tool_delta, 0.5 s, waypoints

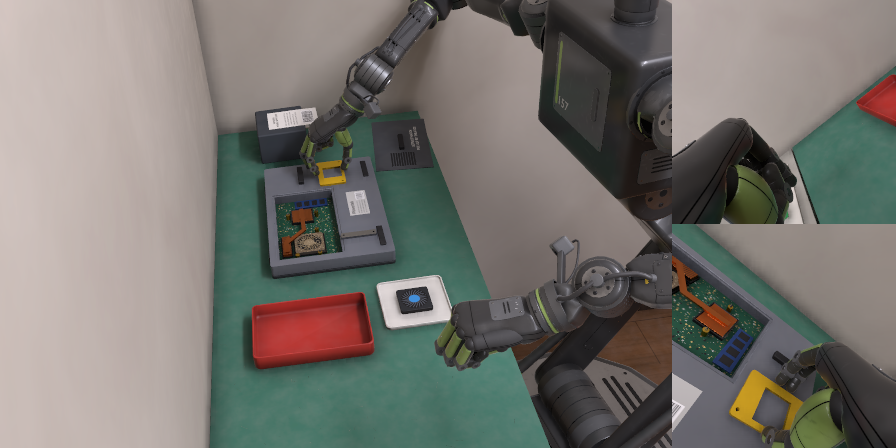R -86 918 1444, -1 100 -1, -99 -1 -11, 45, tips 15 18 124, 23 78 125, 7 78 125, -10 41 58, -22 40 53. L 94 791 744, -42 91 2, 91 42 -2, 0, tips 22 -44 81, 17 -48 125, 6 -44 74, -10 -40 66, -22 -39 60. Base. Camera 1769, -5 60 80, 100 8 0

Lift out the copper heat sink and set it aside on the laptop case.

R501500495500500500521t500488500i500510500m500509500r500499508l501499507 L500500500500500500500t500499500i500500500m500500500r500500500l500500500 B500500500
